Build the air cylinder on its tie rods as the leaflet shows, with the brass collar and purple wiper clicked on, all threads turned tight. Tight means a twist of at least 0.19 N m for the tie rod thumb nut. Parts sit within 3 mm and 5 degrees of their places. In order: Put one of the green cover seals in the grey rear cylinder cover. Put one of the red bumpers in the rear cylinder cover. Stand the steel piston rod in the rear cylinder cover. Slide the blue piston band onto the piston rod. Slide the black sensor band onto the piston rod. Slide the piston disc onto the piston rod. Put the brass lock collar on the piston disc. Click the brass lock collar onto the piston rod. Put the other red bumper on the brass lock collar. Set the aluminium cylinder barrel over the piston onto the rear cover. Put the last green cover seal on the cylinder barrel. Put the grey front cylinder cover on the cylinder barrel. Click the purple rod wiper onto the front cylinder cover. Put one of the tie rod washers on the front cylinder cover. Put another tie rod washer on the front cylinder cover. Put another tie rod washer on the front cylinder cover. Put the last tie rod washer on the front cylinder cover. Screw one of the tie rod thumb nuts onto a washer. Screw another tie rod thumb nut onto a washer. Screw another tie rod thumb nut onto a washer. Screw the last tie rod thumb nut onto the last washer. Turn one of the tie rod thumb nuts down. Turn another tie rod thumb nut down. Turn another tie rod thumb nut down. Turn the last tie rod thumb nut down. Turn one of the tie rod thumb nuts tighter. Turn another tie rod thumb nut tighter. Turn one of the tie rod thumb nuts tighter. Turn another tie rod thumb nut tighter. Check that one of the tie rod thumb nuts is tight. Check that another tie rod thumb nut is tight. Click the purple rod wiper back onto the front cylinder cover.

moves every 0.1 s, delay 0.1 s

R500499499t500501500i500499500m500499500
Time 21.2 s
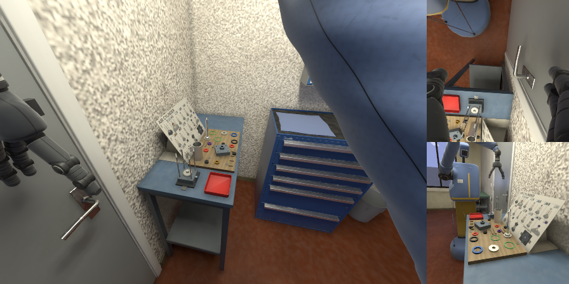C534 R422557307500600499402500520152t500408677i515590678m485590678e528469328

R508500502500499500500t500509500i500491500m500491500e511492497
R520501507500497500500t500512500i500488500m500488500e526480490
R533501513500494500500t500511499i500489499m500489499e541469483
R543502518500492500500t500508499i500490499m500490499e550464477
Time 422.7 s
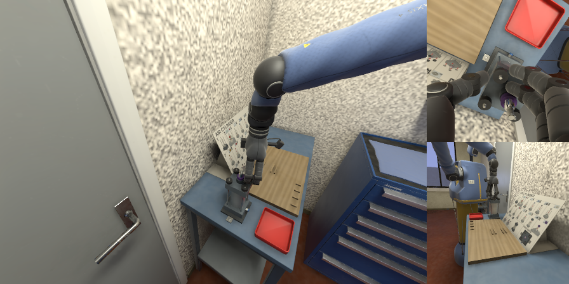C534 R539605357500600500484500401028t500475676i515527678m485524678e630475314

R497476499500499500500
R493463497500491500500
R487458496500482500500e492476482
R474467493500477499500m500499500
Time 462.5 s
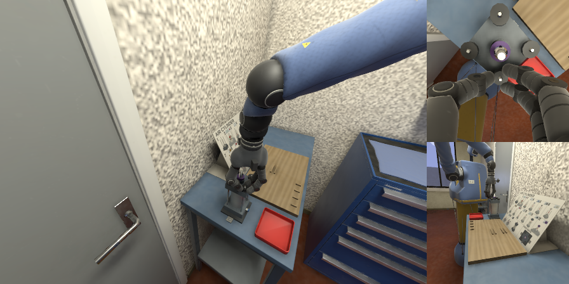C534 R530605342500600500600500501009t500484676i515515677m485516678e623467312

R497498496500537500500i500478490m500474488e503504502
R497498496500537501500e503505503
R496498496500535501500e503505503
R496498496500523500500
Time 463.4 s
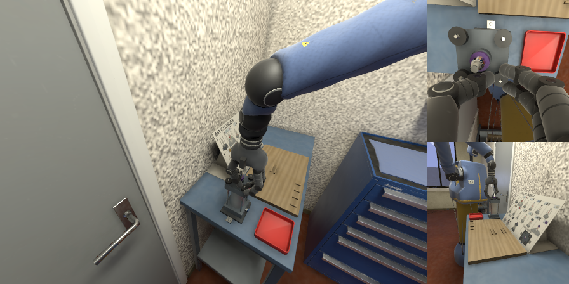C534 R530604343500600501584500445010t500483676i515512677m485520679e623468313

Rt500499500i500501500m500501500
Rt500498500i500502500m500501500
Rt500497500i500503500m500502500
Rt500497500i500504500m500503500
Rt500493500i500510500m500505499
R495499493t500495500i500513501m500505499
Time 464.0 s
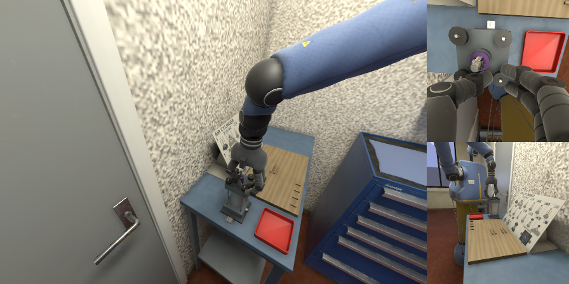C534 R530604343500600501584501445017t500479676i515514677m485523679e623468313

Rt500496500i500515501m500502499
Ri500509500m500499500
R500499501499499500500i500501500
R501498503499492500500i500497500
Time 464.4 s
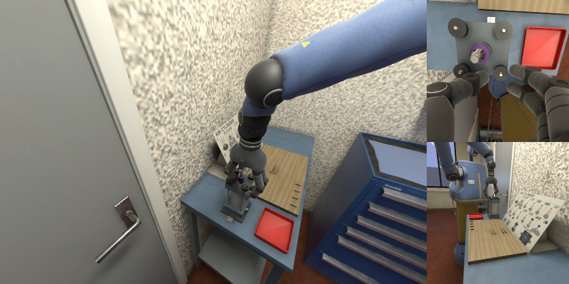C534 R529604342500600501584500445030t500474676i515528678m485526678e623468314

R501497502500482500500
R500496500500468499500i500497500e500496496
R499497498500457499500e499494495
R499498498500452500500
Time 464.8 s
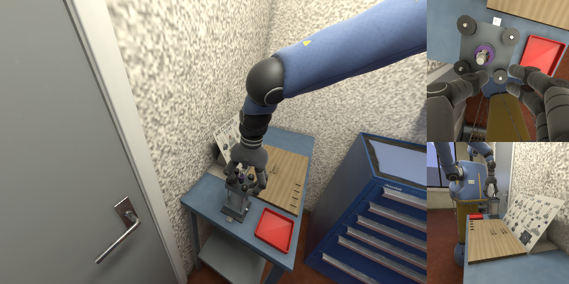C534 R530604342500600500595500469029t500474676i515525677m485524678e623468313

R500499498500451500500e501497496
R500501499500458500500
R499502499500475500500
R499502499500489500500
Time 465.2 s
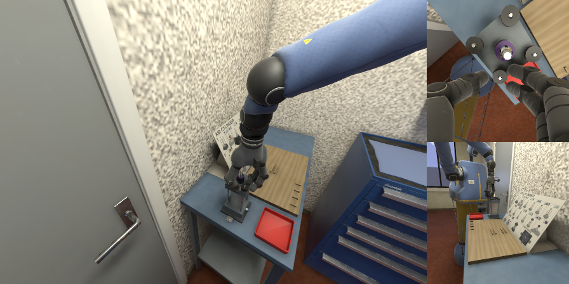C534 R530604342500600500592500540028t500474676i515525677m485524678e622466312

hold
Rt500504500i500496500m500495500
hold
Rt500504500m500495500
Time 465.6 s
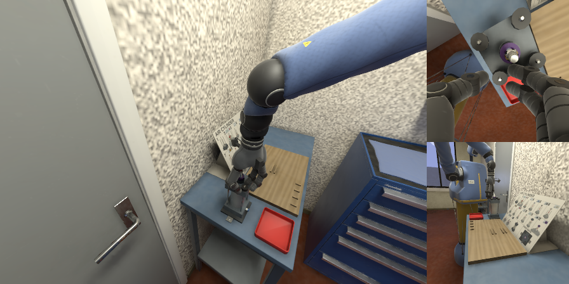C534 R531604342500600500589500545024t500476676i515523678m485522678e622466312

Rt500504500i500496500m500495500
Rt500504500m500495500
Rt500504500i500496500m500495500
Rt500503499i500497499m500497499
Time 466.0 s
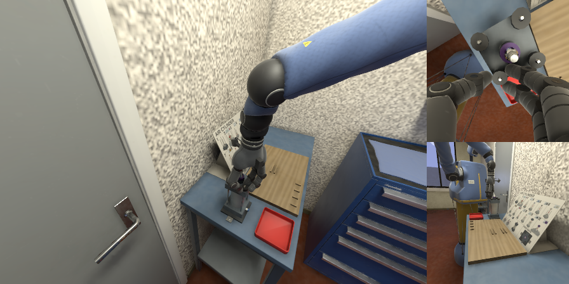C534 R531604342500600500590500544016t500480677i515520678m485517679e622466312

Rt500516493i500488495m500487494
Rt500527486i500479491m500478490
Rt500531483i500476489m500475488
R499498499500507500500i500476490
R499498498500520500500e502501500
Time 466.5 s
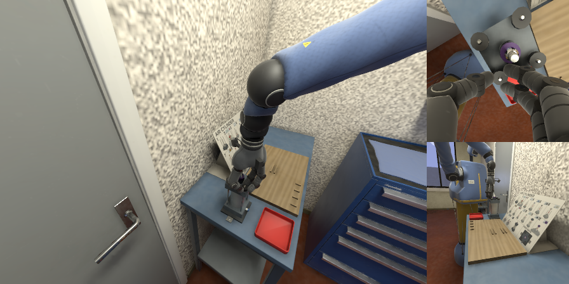C534 R531605342500600500590500544011t500483675i515518677m485515677e622466312

R498498498500531500500i500475489m500479490
R498498498500536500500m500482492
R497498499500536500500e504505502
R497498499500536500500
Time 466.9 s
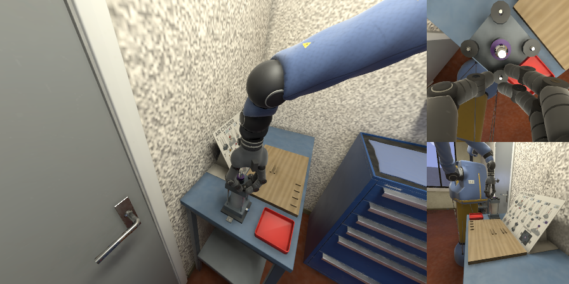C534 R530605342500600500600500508009t500483675i515518677m485511676e623467312

R497498499500536500500
R497499498500537500500e503505503
R497499497500530500500t500528485m500478490
R497499496500517500500
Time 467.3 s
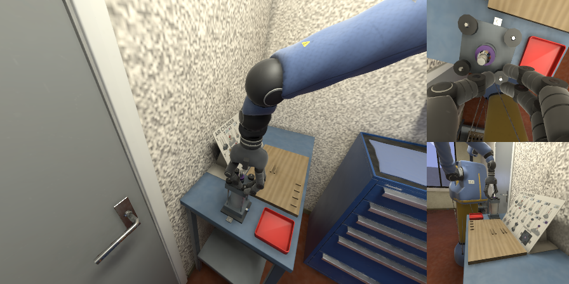C534 R530604342500600500591500458009t500484674i515517677m485515677e623468313

Ri500477490m500476489
hold
hold
Rt500516493i500486495m500486495
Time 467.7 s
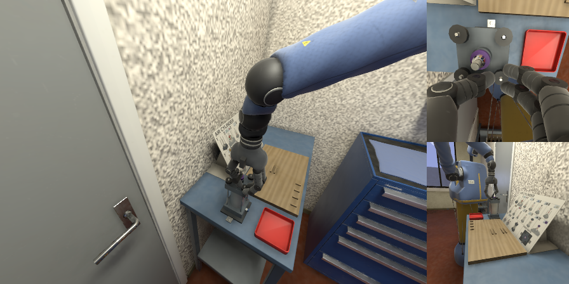C534 R530604343500600501584500445010t500484674i515518678m485515677e623468313

Rt500502499i500498499m500499500
Rt500499500i500500499m500503500
Rt500498500i500500499m500505500
Rt500497500i500501499m500506500
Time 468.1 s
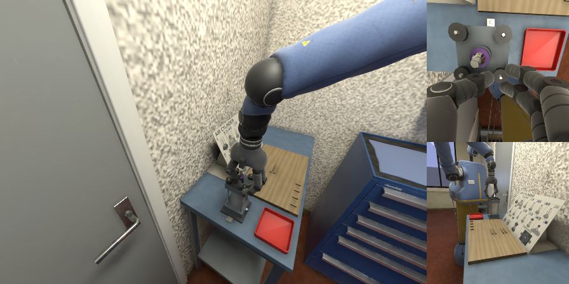C534 R530604342500600500583500445014t500482675i515521678m485515677e623469313

Rt500495500i500502499m500507500
Rt500494501i500502500m500506501
Ri500502500
R499498500500496500500
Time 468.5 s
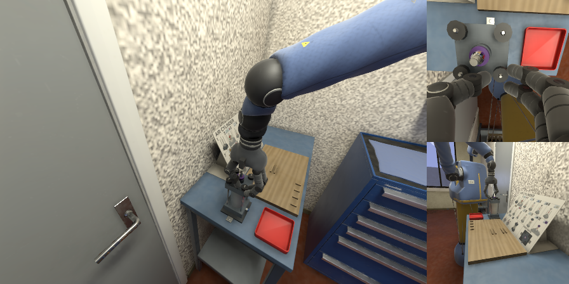C534 R530604342500600500583500445023t500477675i515523678m485522677e623469314

R500497501500488500500t500499501m500501500
R501496501500476500500t500499501m500501500e501496496
R500497499500463499500e500494495
R499497498500454499500
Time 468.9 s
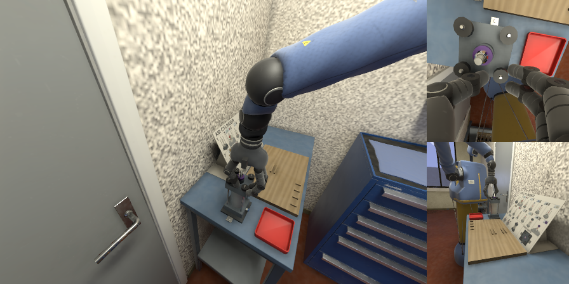C534 R530604343500600500592500461027t500475676i515525678m485524678e623468313

R499499498500451500500e500497496
R500499499500452500500
R500501498500465500500
R500502499500481500500
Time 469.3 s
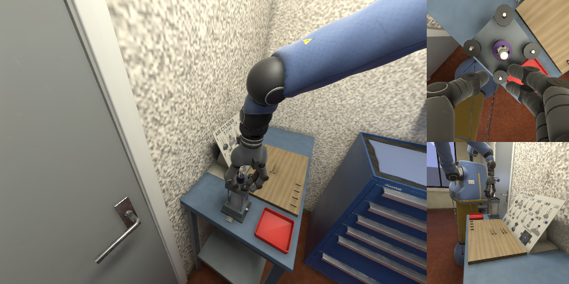C534 R530604342500600500596500529028t500474677i515525678m485524678e622465311

hold
R499500499t500503500i500498500m500498500
R498499498500500500500t500505500i500496500m500495500
Rt500505500
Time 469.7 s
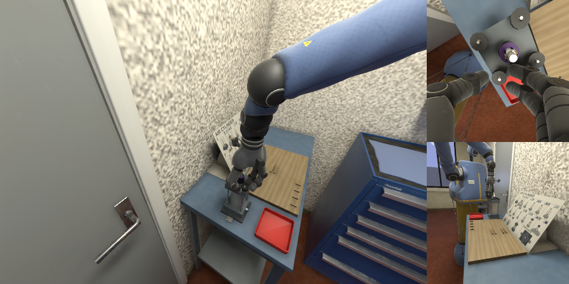C534 R531604342500600500590500544025t500476677i515524678m485523678e622466311

Rt500505500i500496500m500495500
Rt500505500i500496500m500495500
Rt500505500i500501500m500495500
Rt500500499i500501500m500495500
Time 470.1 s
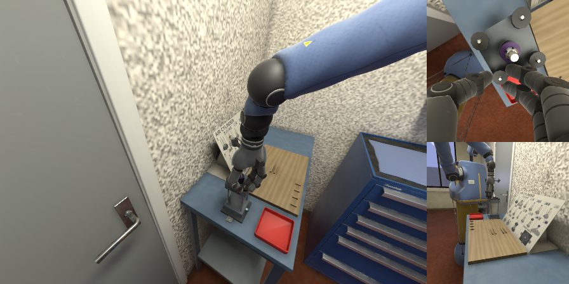C534 R531604342500600500590500545016t500481677i515521678m485518678e622466311

Rt500510495i500492497m500493497
Rt500521490i500482494m500485493
Rt500521491m500485493
R499499500500501500500t500523489i500482493m500484493
R499499499500512500500t500526487i500480492m500482492
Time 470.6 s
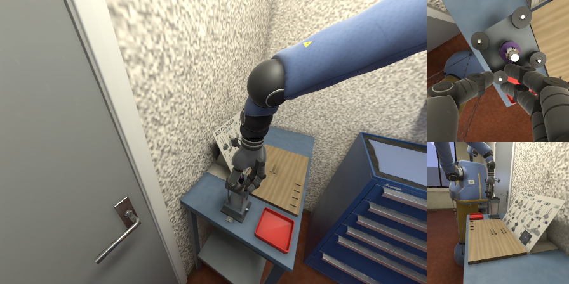C534 R531605342500600500590500544011t500483676i515519677m485515677e622466312

R498498499501526500500t500528485i500477490m500479490e501501500
R498498499500534500500t500531483i500474489m500480490
R498498498500536500500m500483492
R498499500500536500500i500473488m500486494e503505503
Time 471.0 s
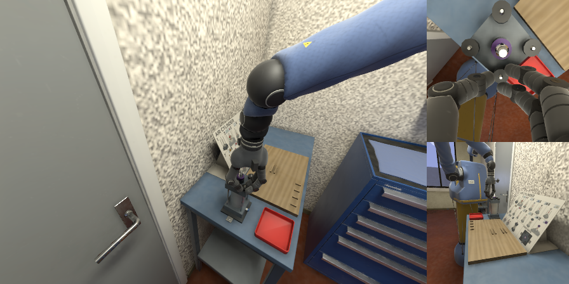C534 R530604342500600500600500503005t500485675i515520678m485503672e623467313

R498499500500536500500m500490495
R499500498500537500500i500472487m500499501
R499500498500536500500t500527485i500473488m500497499e503505503
R499500498500526500500
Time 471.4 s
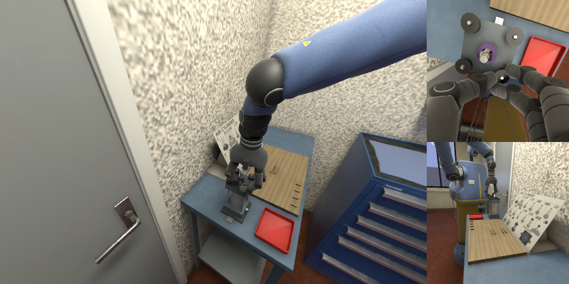C534 R530604342500600501591501459001t500487674i515521678m485499670e623468313

Rt500526486i500470486m500495498
Rt500524487m500495497
hold
Rt500519490i500473488m500495498
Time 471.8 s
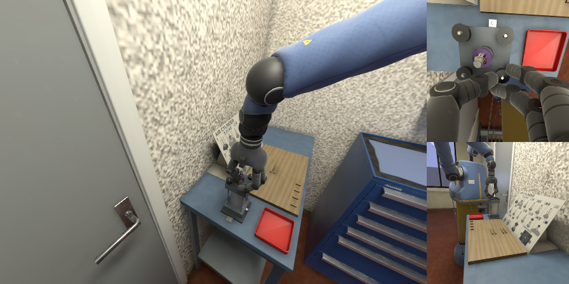C534 R529604343499600501584501446000t500489673i515521679m485499670e624468313

R499502495499501499500t500508497i500488496m500498500
Rt500499500i500501500m500501500
Rt500499500i500502500m500502500
Rt500498500i500503500m500504501
Rt500498500i500503500m500505501
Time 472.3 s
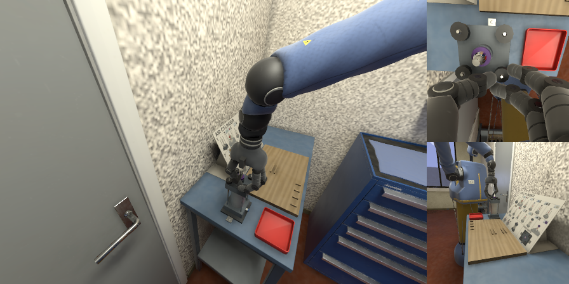C534 R529604342500600501584501445003t500486674i515524679m485499670e623468313

Rt500492501i500505499m500515504
Rt500489502i500502499m500518505
Rt500488502i500498499m500518505
Rt500495502m500511504
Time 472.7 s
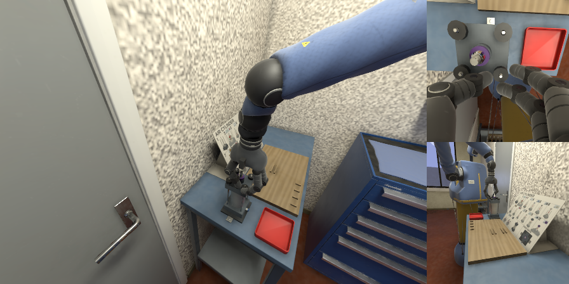C534 R530604342500600500583500445023t500476675i515528678m485515675e623468314

Rm500506503
R499498500500493500500t500502500
R500496502500484500500t500501500
R501496501500471500500m500501500e501497496
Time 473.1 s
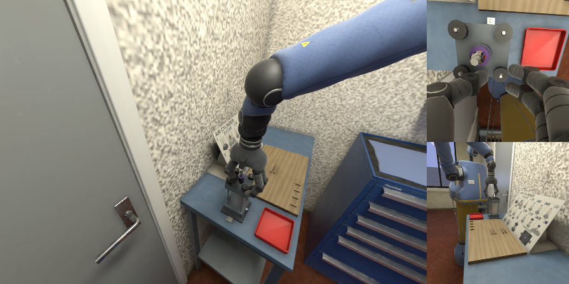C534 R530604342500600500585500448029t500473677i515525678m485524678e623468314

R500497499500458499500e499495496
R499498498500452499500
R499499498500451500500e500497496
R500500498500456500500
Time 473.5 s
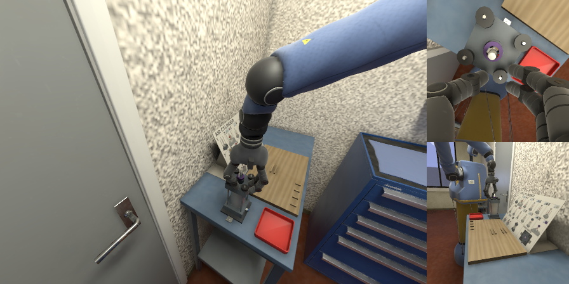C534 R530603342500600500600500500029t500474677i515525678m485524678e622466312

R500502498500471500500
R499502499500486500500
R499501500
Rt500505500i500495500m500495500
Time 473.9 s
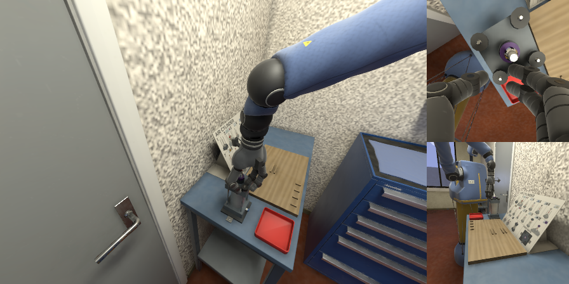C534 R530604342500600500590500544029t500474677i515525678m485525678e622466312

hold
Rt500505500i500495500m500495500
Rt500505500i500495500m500495500
Rt500505500i500495500m500495500
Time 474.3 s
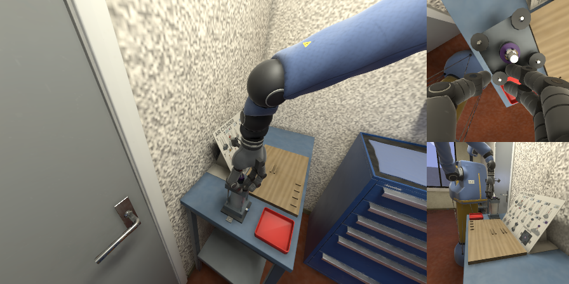C534 R530605342500600500589500545019t500479677i515520678m485520678e622466312

Rt500505500i500495500m500495500
Rt500503499i500498499m500498499
Rt500515493i500488495m500488495
Rt500527486i500479490m500479490
Rt500533482i500474488m500474488
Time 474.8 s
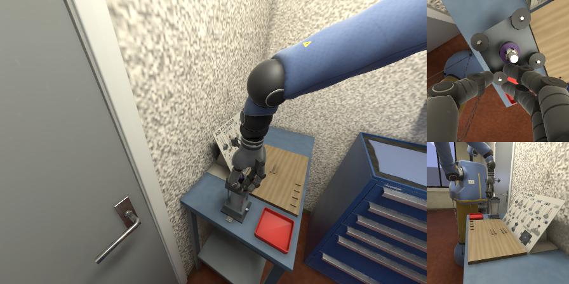C534 R530605342500600500590500545011t500483676i515517678m485516678e622466312

R499498499500504500500t500531482
R499498498500517500500t500531482e501501500
R499498498500530500500
R498498497500536500500t500531483i500476489
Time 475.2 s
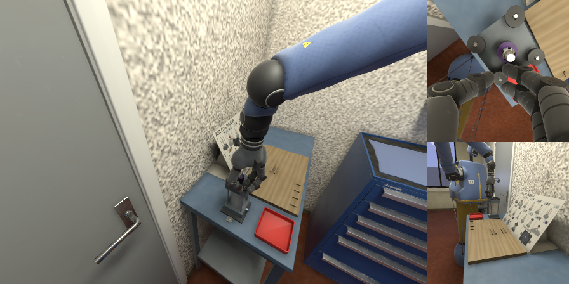C534 R530605342500600500597500524010t500484676i515516677m485516678e622466312

R498498497500537500500e503505502
R498498496500537500500i500478490m500471487
R497498494500537500500i500480490m500472487
R497498494500537500500e503505503
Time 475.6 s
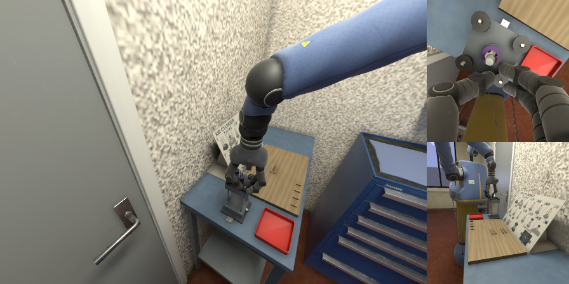C534 R530605343500600501596500472008t500485675i515510676m485519679e623468312

R496498493500532500500e502503502
R496498493500519500500e502503501
Re503503501
R495497492500502500500
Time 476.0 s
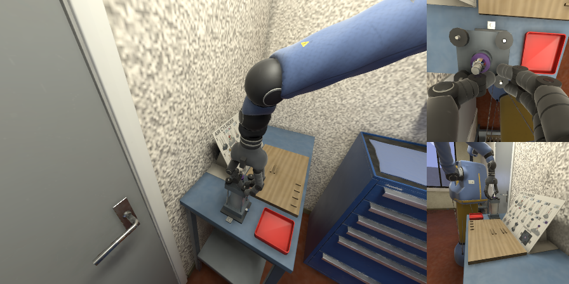C534 R530605343500600501584500446007t500485675i515507675m485520679e622468312

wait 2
Rt500520490i500490494m500480492
Rt500505498i500498499m500495499
Rt500499500i500501500m500501500
Rt500498500i500502500m500502500
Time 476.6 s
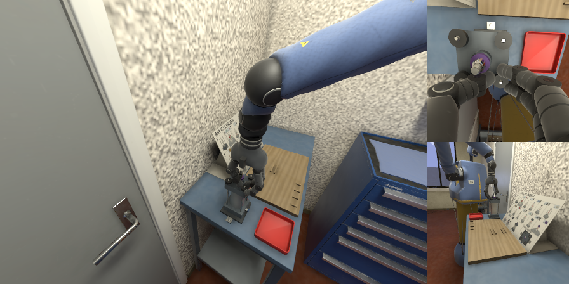C534 R530605343501600501583500445009t500484676i515509676m485522679e622468312

Rt500498500i500501499m500503500
R495499494t500496500i500504499m500505500
Rt500493500i500510500m500502499
Rt500493500i500512500
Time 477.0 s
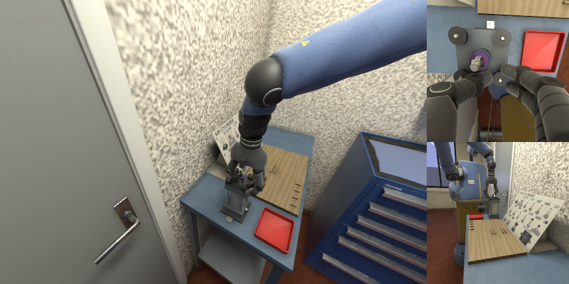C534 R530604343501600501583500445017t500480676i515514677m485524679e622468313

Rt500497500i500512501
Ri500508501
R499496500i500502501
R500487500i500498501
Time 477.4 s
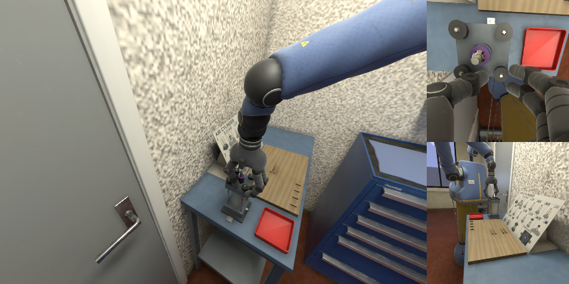C534 R530604342500600501583500445030t500474676i515528678m485525678e623468314

R500475501500502500500i500496500
R503464505500506500500i500497500e508485479
R507462512500510500500e510486478
R514469522500512500500e511493484
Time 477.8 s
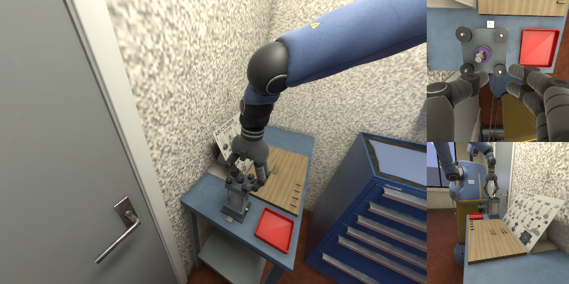C534 R530595343500600501581500442029t500474676i515525678m485525678e624464308

R518486529499512500500e511503494
R516510527499512500500e508513507
R512527519500511500500e506519516
R505528509501509499500
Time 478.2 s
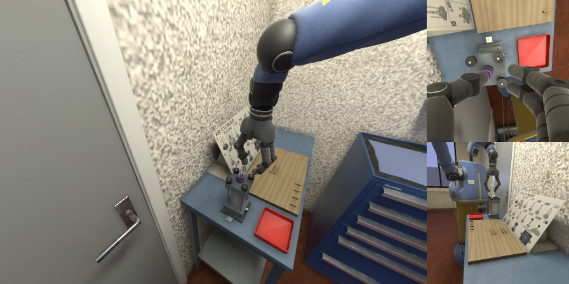C534 R538591355499600499568500427028t500474676i515525678m485525678e629466307

R501521502501507499500
R498510498
hold
hold
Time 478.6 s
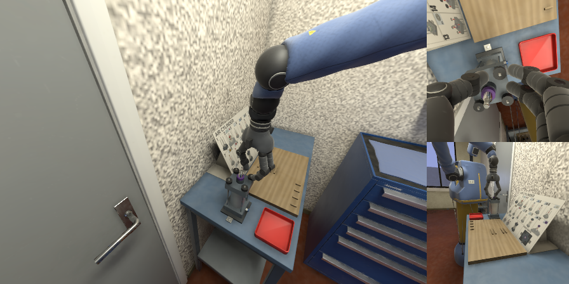C534 R539599356500600500562500422028t500474676i515525678m485525678e629469310

hold
R499505500
R498511499
R498513499
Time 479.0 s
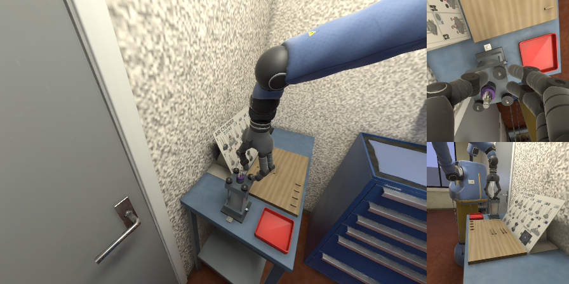C534 R539600357500600500562500422028t500474676i515525678m485525678e629470311

R498510499
R499505498
R499501498
hold
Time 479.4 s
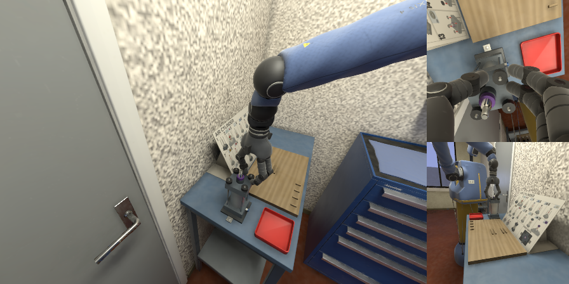C534 R539605356500600500562500422028t500474676i515525678m485525678e629473313

hold
Rt500504500i500495500m500495500
hold
Rt500504501i500495500m500495500
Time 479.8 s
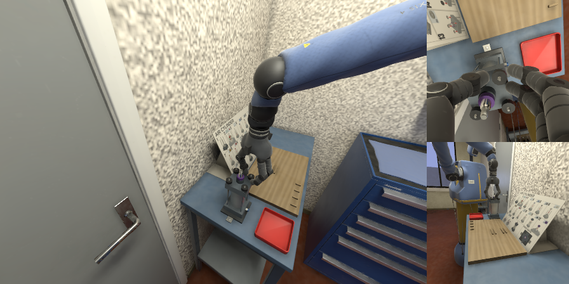C534 R539605356500600500562500422022t500477676i515521678m485522678e629473313

Rt500504501i500495500m500495500
Rt500504500i500495500m500495500
Rt500506500i500495500m500495500
Rt500500499i500500499m500495500
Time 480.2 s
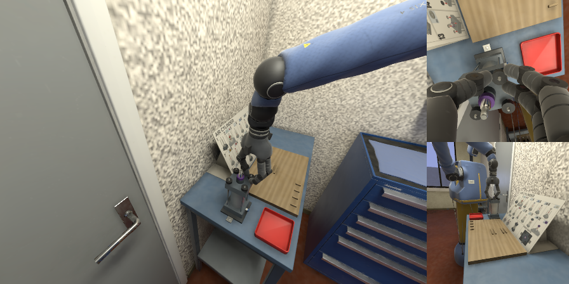C534 R539605356500600500562500422015t500480677i515518678m485517678e629473313

Rt500513494i500490496m500491496
Rt500525488i500481492m500482492
Rt500527487i500479491m500481491
R498498500500506500500t500525488m500483492
R498498499501517500500t500527486i500478490m500481491e503503500
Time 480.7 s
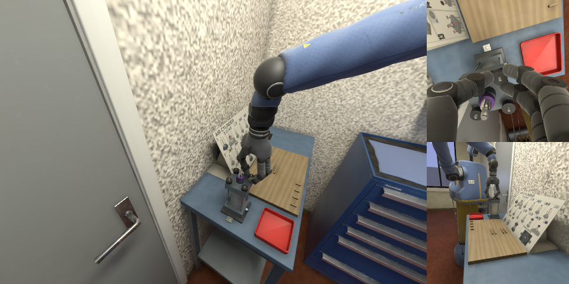C534 R539605356500600500561500421011t500482676i515517678m485514677e629473314

R497498499501525500500t500530484i500475489m500478490
R497498499500528501500t500531483i500475488m500477489
R497498500500529501500i500476489e504505502
R496498500500529500500
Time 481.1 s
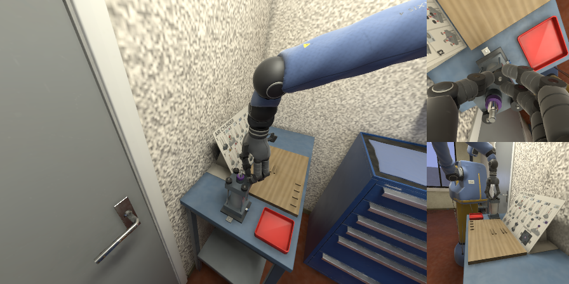C534 R539605356500600500535500406009t500483676i515515677m485515677e629474314

R496498500500529500500i500478490m500474488
R496498500500530501500
R495498500501524501500
R493498500501512500500
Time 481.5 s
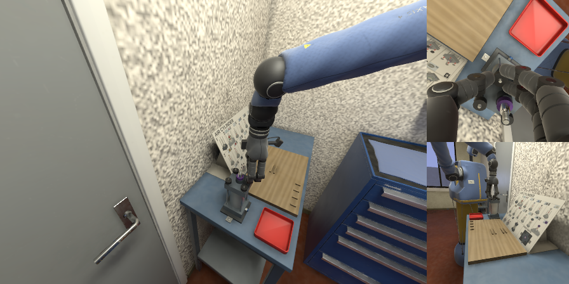C534 R539605357500600500494500400008t500484675i515511676m485519678e630476315

hold
R493498500500501500500
Re499499499
hold
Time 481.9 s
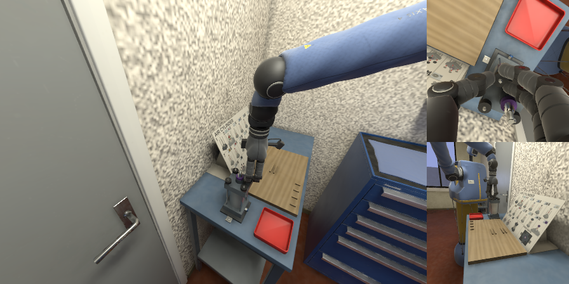C534 R539605357500600500484500401008t500484675i515510676m485519678e630476315

hold
Rt500516493i500491496m500485495
Rt500501500i500499500m500499500
Rt500499500i500501500m500501500
R492498500t500498500i500503500m500502500
Rt500497499i500504499m500503499
